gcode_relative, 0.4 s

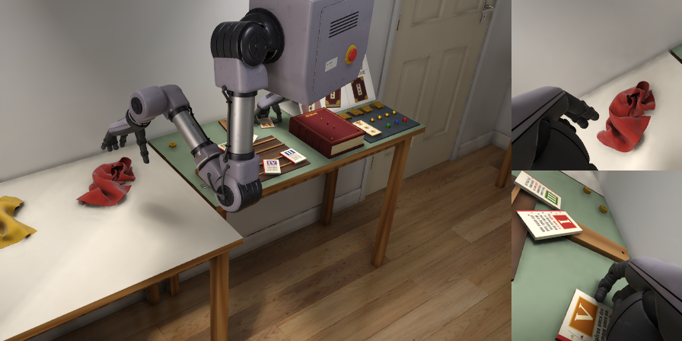R 458 -449 2, -1 1 -100, 72 70 0, 33, tips 15 14 111, 24 79 112, 5 44 71, -11 40 63, -27 38 57. L 370 290 237, 0 0 -100, -100 0 0, 96, tips 15 12 123, 26 -105 124, 5 -106 125, -16 -106 122, -40 -102 103. Base. Camera -693 1082 1039, 51 -66 -55, -77 -64 4

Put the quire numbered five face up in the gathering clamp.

T1 G91 G1 X-0.3 Y7.3 Z25.4 A-0.5 B0.2 C-12.4 S16.8
T1 M100 (thumb) 0.4 1.1 -0.3
T1 M100 (index) -0.2 -1.3 0.0
T1 M100 (ring) 0.0 1.0 -0.9
T1 M100 (little) 0.0 1.0 -0.9
